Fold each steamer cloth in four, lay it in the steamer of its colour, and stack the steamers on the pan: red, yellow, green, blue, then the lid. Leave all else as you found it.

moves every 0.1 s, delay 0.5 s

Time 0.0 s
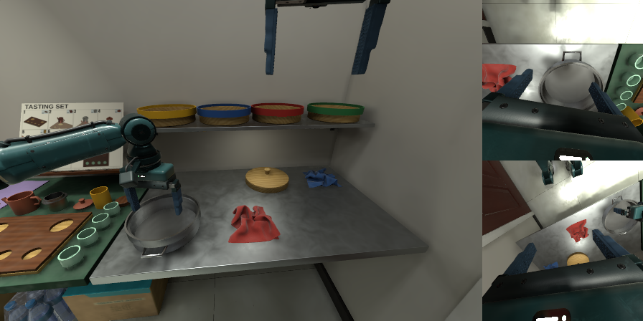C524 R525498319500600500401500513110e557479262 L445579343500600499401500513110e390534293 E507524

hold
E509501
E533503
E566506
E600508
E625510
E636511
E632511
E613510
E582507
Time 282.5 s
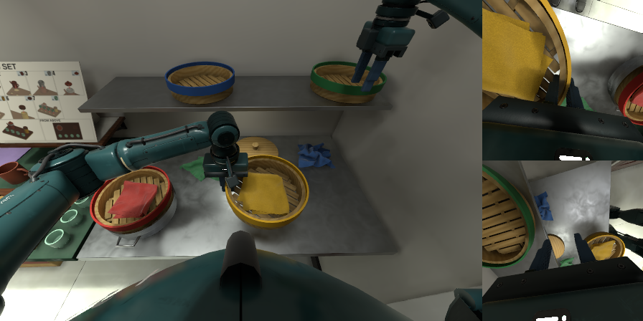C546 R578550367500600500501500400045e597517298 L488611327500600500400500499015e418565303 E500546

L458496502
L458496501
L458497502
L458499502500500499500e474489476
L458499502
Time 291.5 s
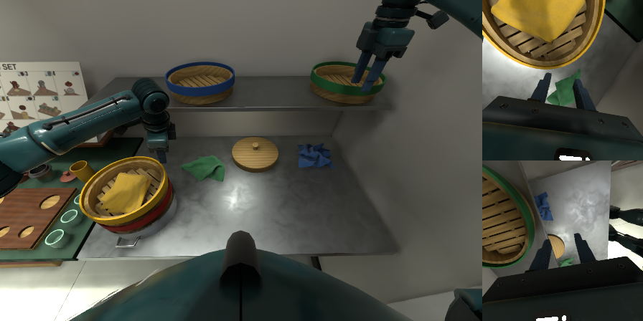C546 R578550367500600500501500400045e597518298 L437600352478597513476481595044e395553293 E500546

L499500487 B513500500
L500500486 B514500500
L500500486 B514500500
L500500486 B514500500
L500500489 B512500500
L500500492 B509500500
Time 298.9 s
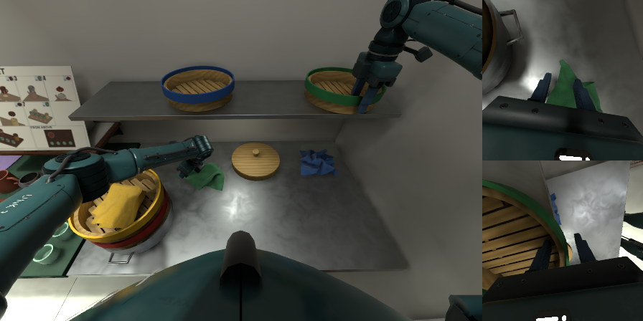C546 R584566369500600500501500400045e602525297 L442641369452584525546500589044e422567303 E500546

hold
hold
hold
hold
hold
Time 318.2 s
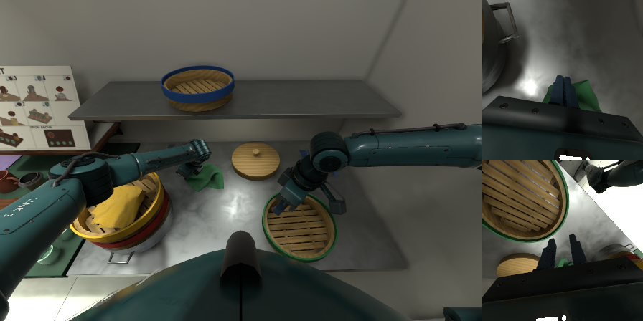C546 R526610310474597500438484423027e611538291 L441644369452584525544499590003e423569303 E500546

L513474479502488492500
L510474482502486492500e492493499
L508473484501485492500
L508473484501485492500
L507473486501485492500e495493500
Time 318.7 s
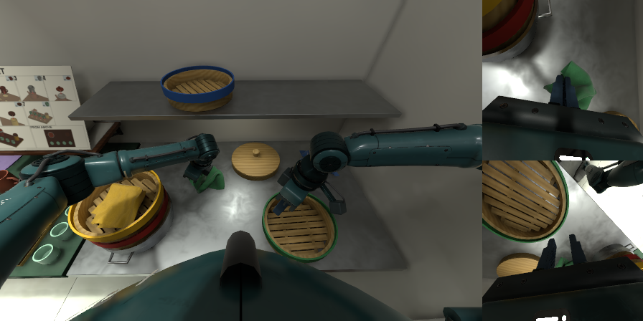C546 R526610310474597500438484423027e611538291 L455630354461589525532488594003e415566301 E500546

L506473487501485493500e494484503
L506472488501485493500e494476505
L506473489501485492500e493474504
L505473490501484492500e491474502
L504474491501485492500e493478501
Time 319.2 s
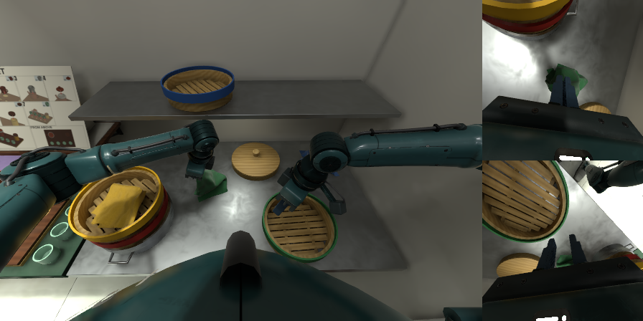C546 R526610310474597500438484423027e611538291 L461616345469593520506481598003e411564300 E500546

L504474492501485492500e493478500
L504475493501485492500e494483499
L504476494500484494500e496483500
L503475494499484495500e499481501
L503475495498484496500e499477501
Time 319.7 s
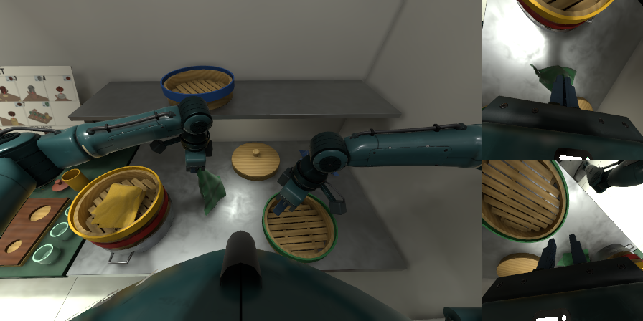C546 R526610310474597500438484423027e611538291 L464602339477596515477480595003e407553302 E500546

Re500499501 L503475495498484496500e499476500
L503476495498483496500e499475499
L502475495499483495500e497476497
L502476496499484495500e497483497
L503477496498484496500e498488498
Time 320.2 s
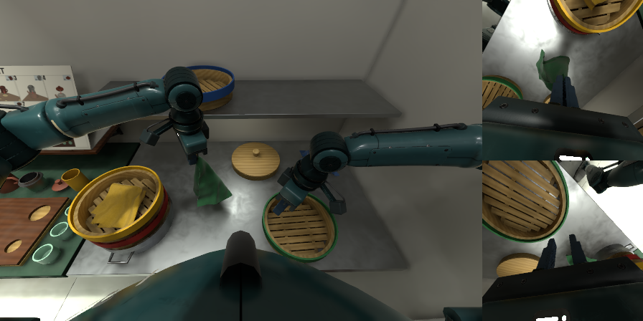C546 R526610310474597500438484423027e611538291 L466589335485598511449483584003e404543302 E500546

L503479496498483496500
L503479497498483496500
L502480497499484496500e497486496
L502482497499484496500e497483495
L501484498499484496500e497485495
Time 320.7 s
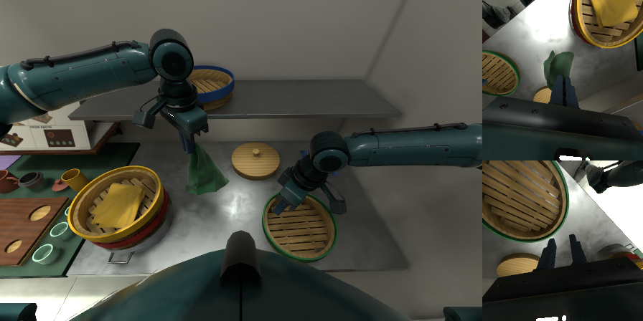C546 R526610310474597501438484423027e611538291 L467576333491599505426490566003e403531301 E500546

L501486499499483497500
L501487499500483498500
L501488499500483499500
L501488499500483500500
L501489499500483500500
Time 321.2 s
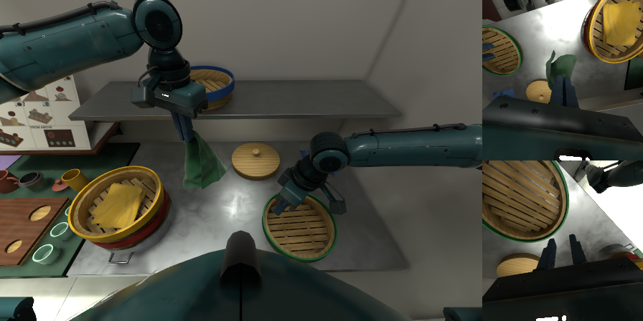C546 R526610310474597500438484423027e611538291 L468565331497600501409497541003e403525299 E500546

L501490499500483500500
L500491500500483500500
L500491500500483500500
L500493499499484500500
L500495499499487500500
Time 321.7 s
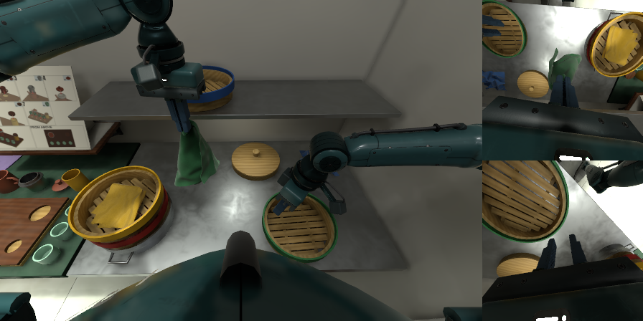C546 R526610310474597500438484423027e611538291 L469558330500600500401500512003e403520298 E500546

L500497500500490500500
hold
hold
L500500500500500500500
hold
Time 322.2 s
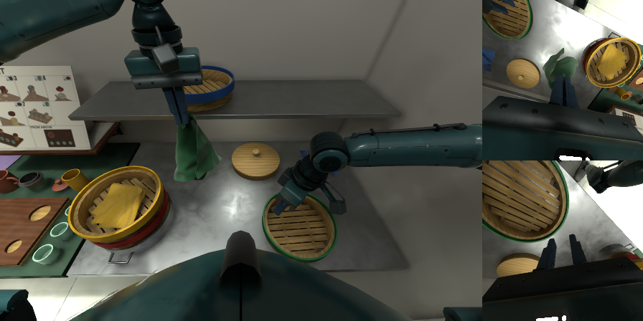C546 R526610310474597500438484423027e611538291 L469554330500600500402500482003e404518298 E500546

hold
hold
B496500500
B484500500
B472500499
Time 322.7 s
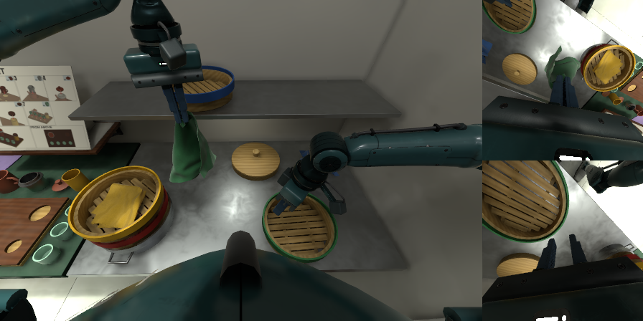C546 R526610310474597500438484423027e611538291 L469553330500600500404500473003e404517298 E500546

B468500499
B476500499
hold
hold
hold
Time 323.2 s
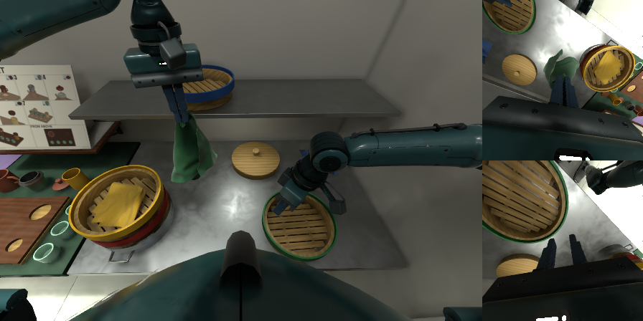C546 R526610310474597500438483423027e611538289 L469553330500600499404500473003e404517297 E500546

hold
hold
hold
hold
hold
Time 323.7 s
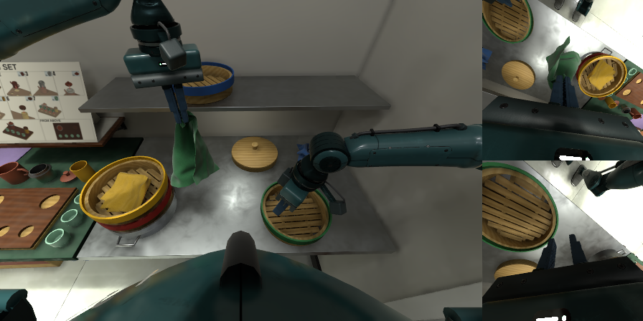C546 R526610310474597501438484423027e611538291 L469553330500600500404500473003e404517298 E500546

hold
hold
hold
hold
hold
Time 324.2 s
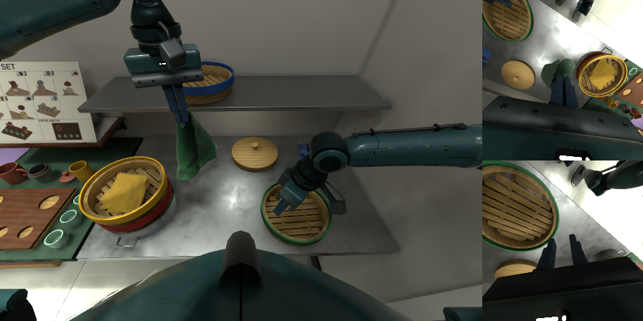C546 R526610310474597500438484423027e611538290 L469553330500600500404500473003e404517298 E500546

hold
hold
hold
hold
hold
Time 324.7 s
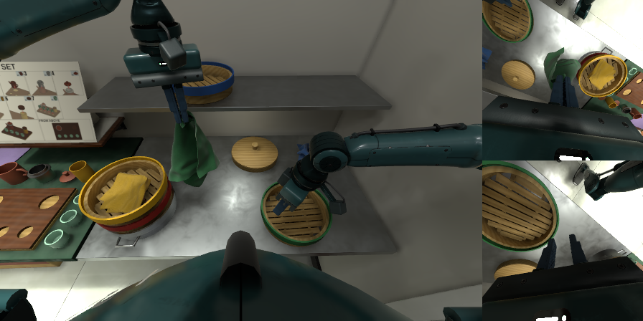C546 R526610310474597500438484423027e611538291 L469553330500600500404500473003e404517298 E500546

hold
hold
hold
hold
hold
